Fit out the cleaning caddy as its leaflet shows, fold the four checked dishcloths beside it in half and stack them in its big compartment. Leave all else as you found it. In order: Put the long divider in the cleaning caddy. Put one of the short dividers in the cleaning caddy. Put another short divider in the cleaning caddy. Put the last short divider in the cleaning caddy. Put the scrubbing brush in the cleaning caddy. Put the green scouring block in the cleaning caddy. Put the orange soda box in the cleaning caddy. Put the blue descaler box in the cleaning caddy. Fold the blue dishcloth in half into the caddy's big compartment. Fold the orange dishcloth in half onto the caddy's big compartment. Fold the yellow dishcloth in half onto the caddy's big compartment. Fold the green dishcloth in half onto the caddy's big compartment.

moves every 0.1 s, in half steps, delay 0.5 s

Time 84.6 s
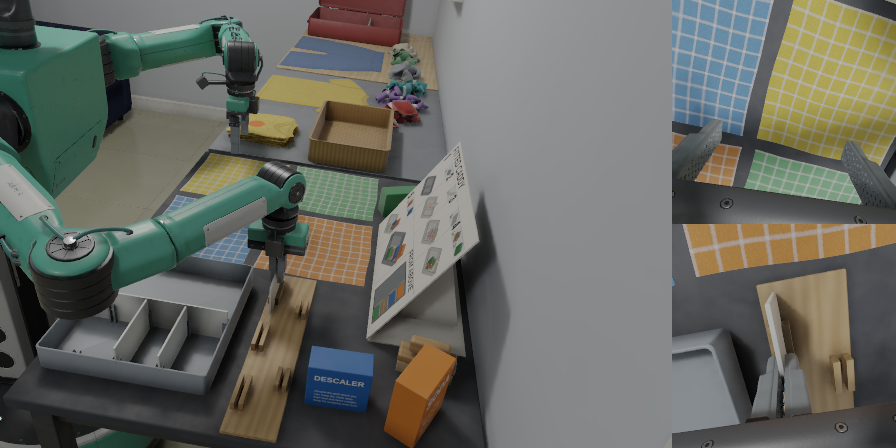C532 R486670459501600501599499485003e421618392 L453645563500600500506500600110e429600651

R462448480
R437478466
R424490457
R420498458
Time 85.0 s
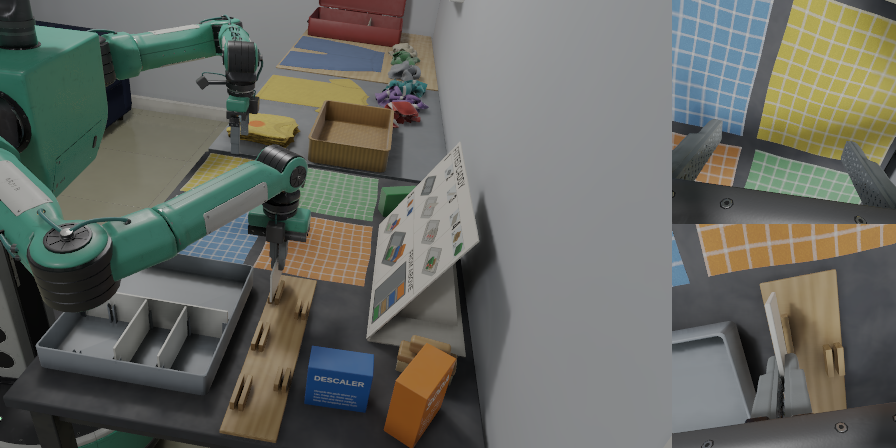C532 R485656458501600500599499485003e421612392 L453645563500600500506500600110e429599651

R421500460
R422500461
R421500460
R421498460
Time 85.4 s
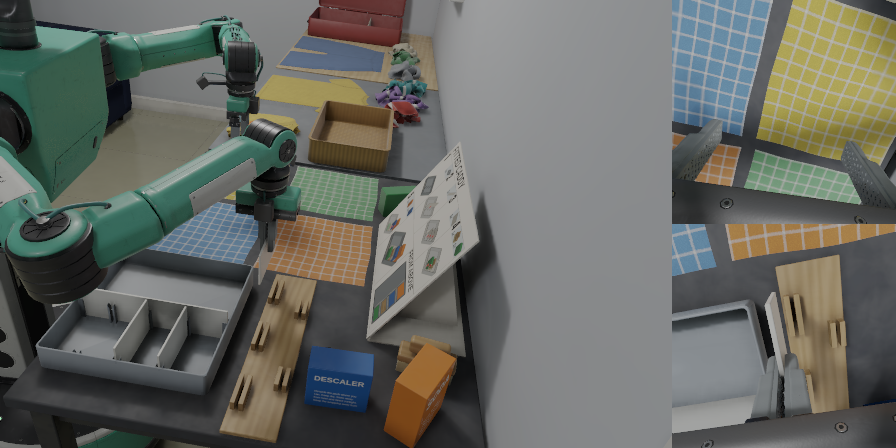C532 R474649452501600500599499485003e413609384 L453645563500600500506500600110e429600651

R423498459
R423500459
R421500460e420492468
R421498460e411490469
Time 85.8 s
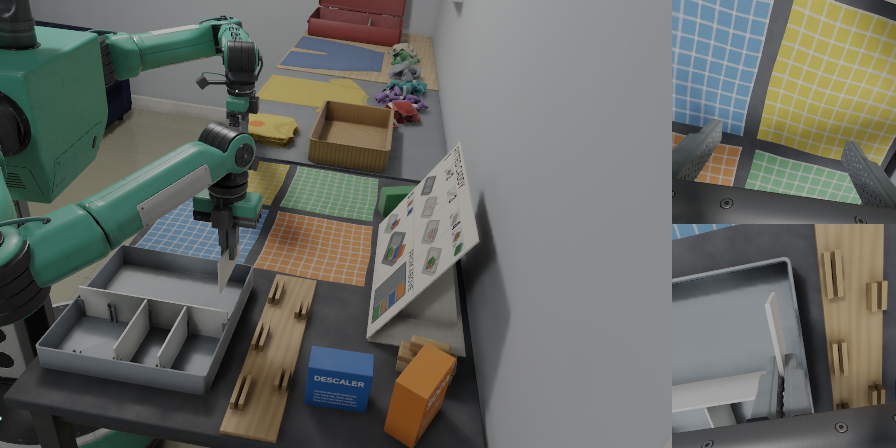C532 R457649443501600500599499486003e398610374 L453645563500600500506500600110e429600651

R424498460
R424498460
R421498460
R424498460
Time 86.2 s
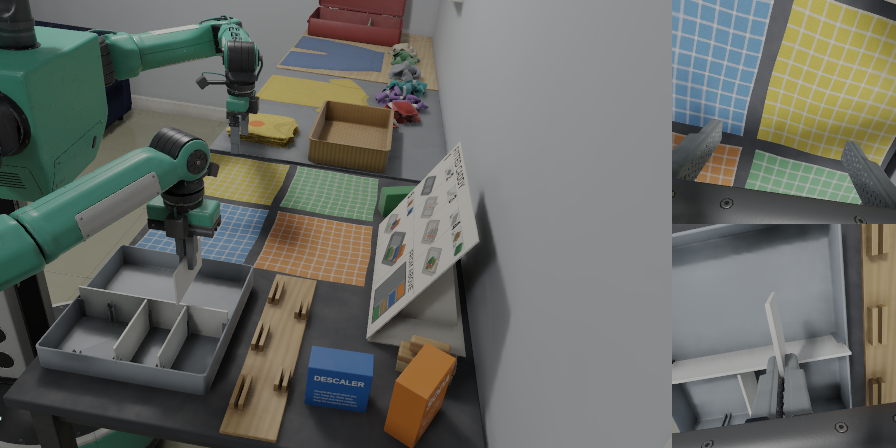C532 R442649436501600500599499486003e381609366 L453645562500600500506500600110e429600651

R429500464
R437502468
R458510478
R478518489
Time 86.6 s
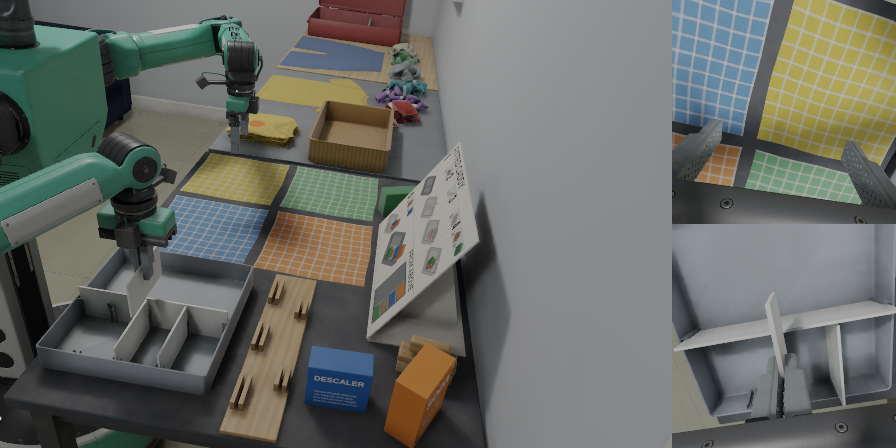C532 R424649426501600500599499486003e359608361 L453645562500600500506500600110e429600651

R491514497
hold
hold
hold
